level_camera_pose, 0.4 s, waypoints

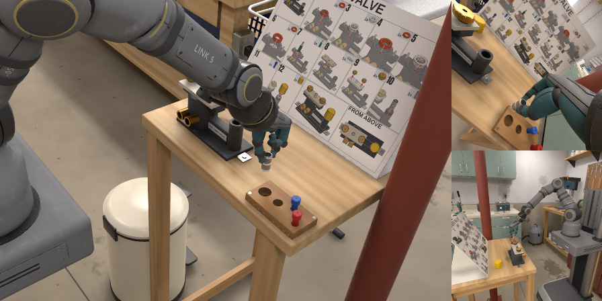R 116 562 713, 1 100 0, 78 0 63, 4, tips 13 27 104, 13 51 105, 6 37 55. Base. Camera 644, 5 62 79, 100 -7 0
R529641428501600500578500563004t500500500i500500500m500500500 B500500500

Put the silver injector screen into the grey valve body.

R519632450501600500578500563000t500509497i502492498m500501499
